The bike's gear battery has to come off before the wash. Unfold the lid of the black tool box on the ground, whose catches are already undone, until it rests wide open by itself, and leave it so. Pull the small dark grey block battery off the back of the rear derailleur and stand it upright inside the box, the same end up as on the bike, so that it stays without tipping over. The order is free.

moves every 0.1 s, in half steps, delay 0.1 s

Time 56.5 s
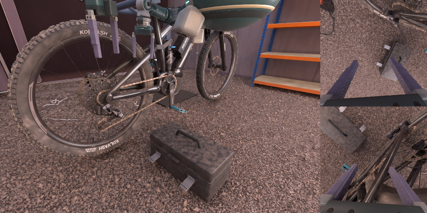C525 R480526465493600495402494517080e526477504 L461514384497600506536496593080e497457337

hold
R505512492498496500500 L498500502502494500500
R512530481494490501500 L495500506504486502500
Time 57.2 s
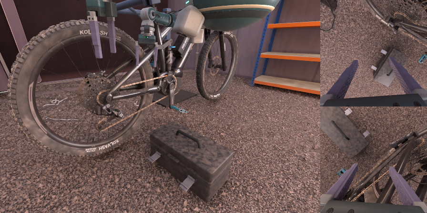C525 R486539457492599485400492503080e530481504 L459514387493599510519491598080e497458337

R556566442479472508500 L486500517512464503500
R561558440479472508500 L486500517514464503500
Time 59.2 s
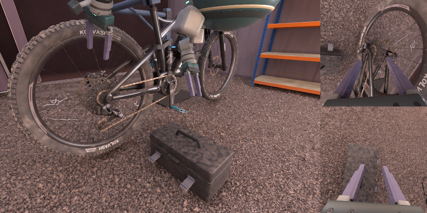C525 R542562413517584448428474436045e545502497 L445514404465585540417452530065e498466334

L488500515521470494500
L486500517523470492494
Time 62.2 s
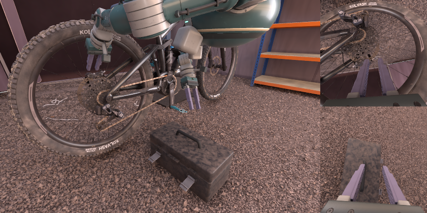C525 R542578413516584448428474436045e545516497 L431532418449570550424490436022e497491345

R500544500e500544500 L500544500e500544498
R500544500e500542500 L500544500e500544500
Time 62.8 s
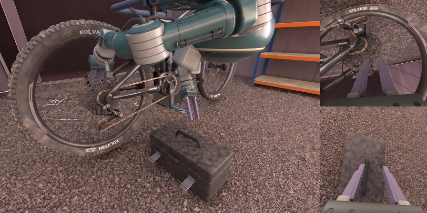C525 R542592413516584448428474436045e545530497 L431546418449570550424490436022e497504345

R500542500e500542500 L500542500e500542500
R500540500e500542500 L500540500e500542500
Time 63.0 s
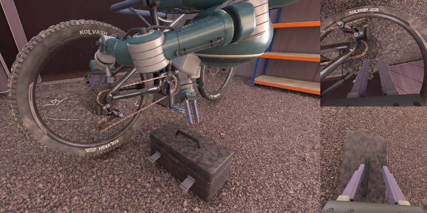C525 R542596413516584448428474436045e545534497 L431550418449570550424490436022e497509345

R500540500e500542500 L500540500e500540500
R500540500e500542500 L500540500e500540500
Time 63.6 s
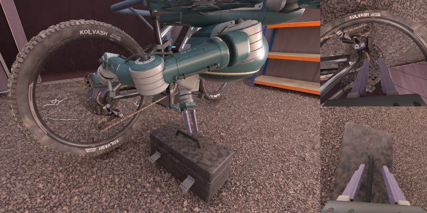C525 R542609413516584448428474436045e545547497 L431563418449570550424490436022e497522345

hold
R500502500
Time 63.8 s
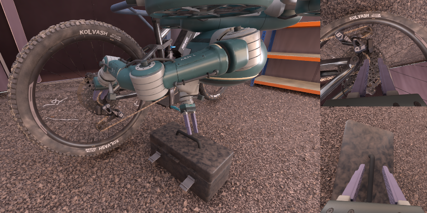C525 R542611413516584448428474436045e544551497 L431565418449570550424490436022e497525345

hold
hold
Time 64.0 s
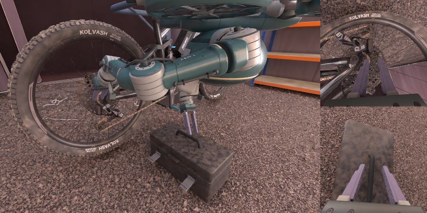C525 R542611413516584448428474436045e544551497 L431564418449569550424490436022e497525345

hold
R493504513494496495500
R484508522491494491495
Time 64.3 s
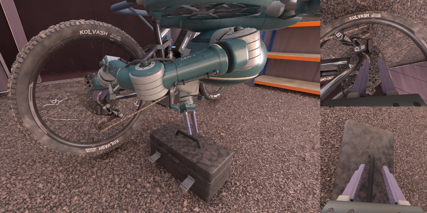C525 R542611413516584448428474436045e544551497 L431565418449570550424490436022e497525345

R480520516491496491500
R488534501492498495491
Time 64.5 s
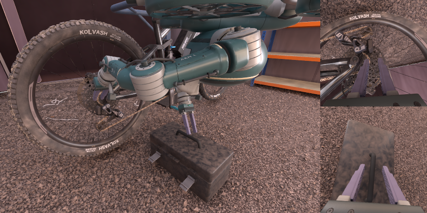C525 R541611415520581446428474435045e543548499 L431565418449570550424490436022e497525345

R497540488496500498500
R502540482500500500497
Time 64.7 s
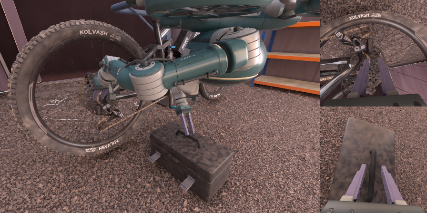C525 R539615416522579443428474435036e542549499 L431564419449569550424490436022e497525345

R502532484
R501524492
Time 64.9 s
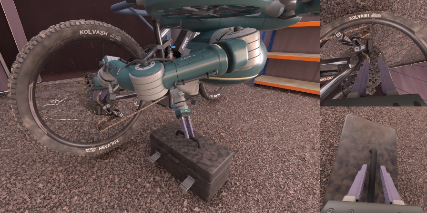C525 R540619414523579443428474435033e542551497 L431565418449570550424490436022e497525345

R498514498
hold
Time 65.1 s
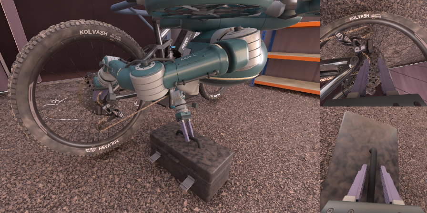C525 R540622412523579443428474435033e542552495 L431565418449570550424490436022e497525345

hold
R500502500500500500477
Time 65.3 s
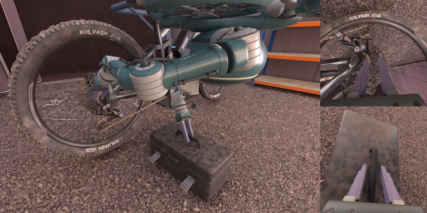C525 R540622412523579443428474435033e542553495 L431565418449570550424490436022e497525345

hold
hold
hold
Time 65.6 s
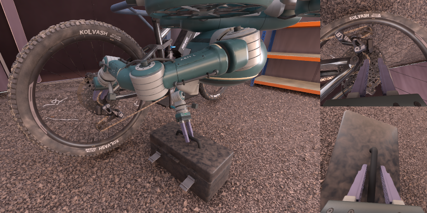C525 R540622412523579443428474435033e542553495 L431565418449570550424490436022e497525345

hold
hold
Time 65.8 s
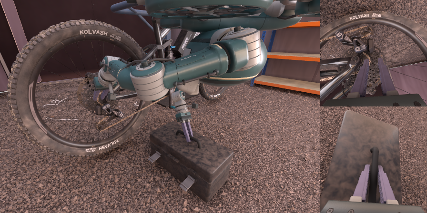C525 R540622413523579443428474435016e542553495 L432565419449570550424490436022e497525345

R498498498498500502500
R506488505493500507493
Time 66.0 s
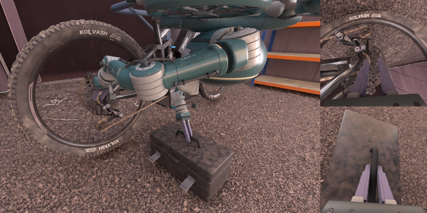C525 R540622413523579443428475435016e542553495 L431565419449570550424490436022e497525345

R515474512489500513500
R528460525482500518500
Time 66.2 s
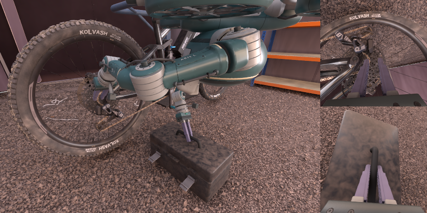C525 R540622413521579442429472436016e543552496 L431565418449570550424490436022e497525345

R537454534480500522500
R544456539477500524500
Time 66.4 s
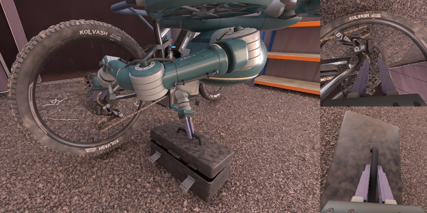C525 R542618415515576437431463438016e548548501 L431565418449570550424490436022e497525345

R548464541477500524500
R542472537480498518500
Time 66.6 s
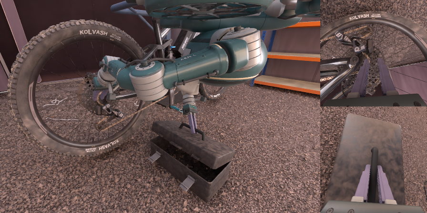C525 R547613419508572431435451442016e554541507 L431565418449570550424490436022e497525345

R535482530484498514500
R528490523487500513500
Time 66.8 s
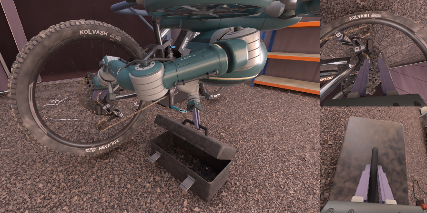C525 R552610423502566425440441446016e557535511 L431565418449569550424490436022e497525345

R529492527486500515500
R538496538484500520500
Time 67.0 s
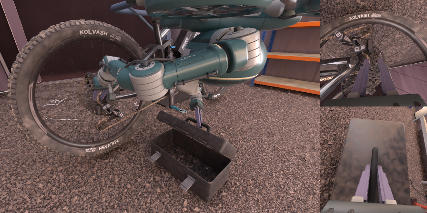C525 R554609426499562422443435449016e556532512 L431565418449569550424490436022e497525345

R551502548479500524500
R559510555479498524500
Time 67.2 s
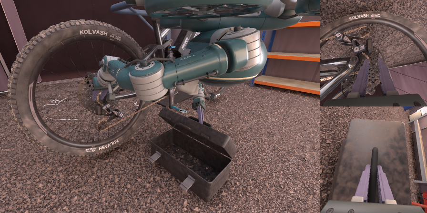C525 R557608429494556418449427454016e554531512 L431564418449570550424489436022e497525345

R557522552480498522500
R553534546478500522504
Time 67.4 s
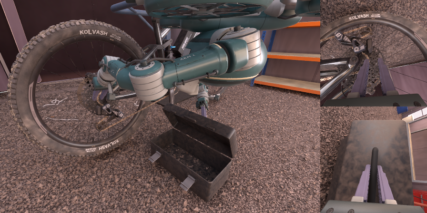C525 R563609434488548413457419461016e555532512 L431565418449570550424489436022e497525345

R546538539480500522492
R535538530482500520500
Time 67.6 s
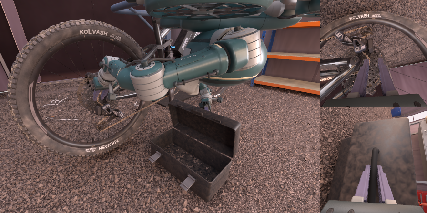C525 R569611439485539409464412468016e557539509 L431565419449570550424490436022e497525345

R528534521484500516500
R519528512489500513500
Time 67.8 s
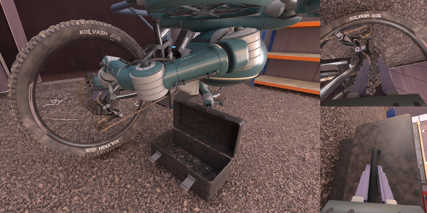C525 R573615443482531407472407475016e559547504 L431565418449570550424490436022e497525345

R512522505495500506510
R506514499500500502508
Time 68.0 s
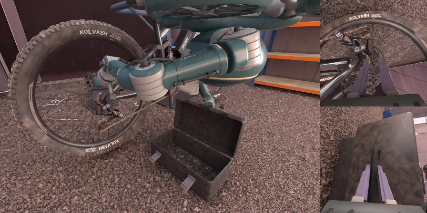C525 R575617445480524405478405480016e563552498 L431565418449570550424490436022e497525345

hold
hold
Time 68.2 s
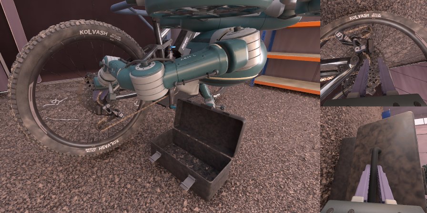C525 R576618446480523405479404481016e564554496 L431565419449570550424490436022e497525345

R499504494500500498500
hold
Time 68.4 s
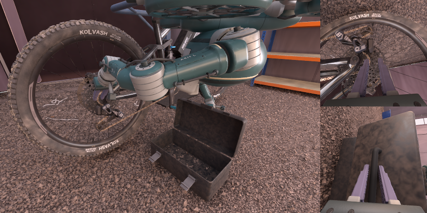C525 R576618446480524405479404481024e564554496 L431565419449569550424490436022e497525345

hold
hold
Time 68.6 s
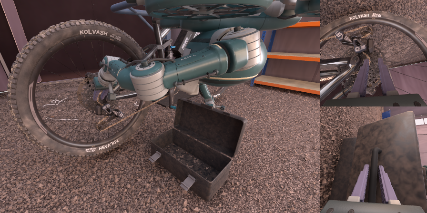C525 R576619446480523405479404481024e564555496 L431565419449570550424490436022e497525345

R510496505 L491512509500498500500
R524488517 L482526520
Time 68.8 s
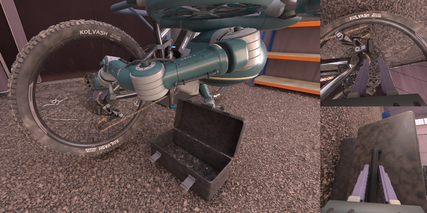C525 R576619446480524405478404481024e564555496 L431565419449569550424490436022e497525345

R539470532505500494500 L474540537500496500500
R551452548509500491500 L471546545
